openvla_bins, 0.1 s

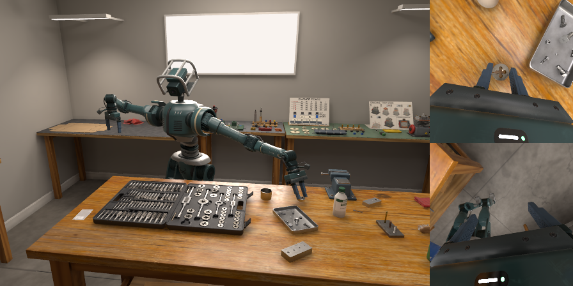R -678 -89 2076, 1 96 29, -80 -17 58, 110. L 438 268 1559, 27 95 -18, -85 15 -50, 36. Base. Camera 756, -1 -96 -29

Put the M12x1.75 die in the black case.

128 128 128 128 128 128 255 128 118 125 128 128 128 62 128 128 128
